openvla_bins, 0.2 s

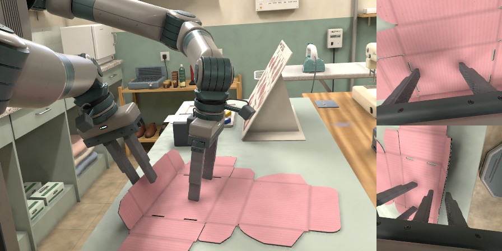R -98 115 847, 43 82 39, -88 28 39, 30. L 30 135 895, -9 94 34, -31 30 -90, 100. Base. Camera 406, -7 -95 -29

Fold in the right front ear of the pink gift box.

111 119 113 139 123 135 75 128 128 128 128 128 128 199 128 128 128
